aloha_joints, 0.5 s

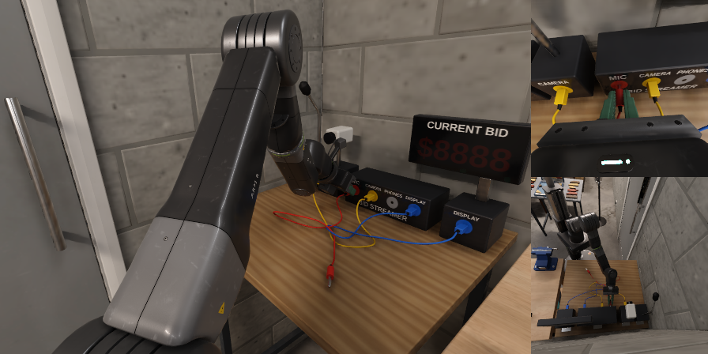R joints 8 57 78 -91 23 -68, 788 -193 58, 60 -49 -64, -63 -77 0, 14. Torso joints 464. Base. Camera -73 -157 420, 91 23 -35, 23 -97 -5
[0.142, 0.990, 1.354, -1.582, 0.409, -1.189, 0.12, 0.464, 0.000, 0.000, 0.000]

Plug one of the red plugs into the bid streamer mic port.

[0.150, 1.015, 1.303, -1.544, 0.405, -1.237, 0.07, 0.464, 0.000, 0.000, 0.000]
